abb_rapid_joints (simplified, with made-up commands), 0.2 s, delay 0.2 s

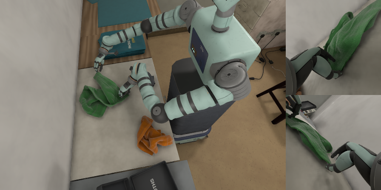R joints 50 42 -36 55 142 -50 -68, 650 -211 869, 32 46 -83, 48 67 56, 13, tips 13 21 104, 13 58 105, 5 36 63. L joints 67 16 -72 91 66 -132 155, 498 0 845, 12 6 -99, -88 -46 -13, 21, tips 12 -16 104, 13 -63 105, 6 -36 63. Torso joints 248. Base. Camera 426 501 1648, -4 -51 -86, -98 17 -5
T_ROB_R: MoveAbsJ [49.8,42.4,-36.3,54.9,141.9,-50.5,-68.0], v10, fine, tool0;
T_ROB_R: g_MoveTo 13.1;
T_ROB_R: Set_thumb [12.9,21.2,104.4];
T_ROB_R: Set_index [13.0,57.6,105.4];
T_ROB_R: Set_middle [5.2,36.3,62.6];
T_ROB_L: MoveAbsJ [66.5,16.3,-71.7,90.8,66.4,-132.4,154.9], v10, fine, tool0;
T_ROB_L: g_MoveTo 20.6;
T_ROB_L: Set_thumb [12.4,-16.2,103.9];
T_ROB_L: Set_index [13.0,-62.5,105.2];
T_ROB_L: Set_middle [5.6,-36.3,62.6];
Set_torso [248.3];
Set_base [0.0,0.0,0.0];

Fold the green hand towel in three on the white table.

T_ROB_R: MoveAbsJ [51.1,38.3,-34.8,49.7,141.6,-52.0,-70.8], v150, fine, tool0;
T_ROB_R: g_MoveTo 13.0;
T_ROB_R: Set_thumb [13.0,21.0,104.3];
T_ROB_R: Set_index [12.7,56.9,105.0];
T_ROB_R: Set_middle [5.1,36.8,62.7];
T_ROB_L: MoveAbsJ [66.4,16.3,-71.9,90.5,65.9,-131.6,154.5], v20, fine, tool0;
T_ROB_L: g_MoveTo 0.0;
T_ROB_L: Set_thumb [13.5,-31.0,101.6];
T_ROB_L: Set_index [14.1,-47.8,102.3];
T_ROB_L: Set_middle [5.6,-36.3,59.6];
Set_base [-0.1,0.0,0.0];
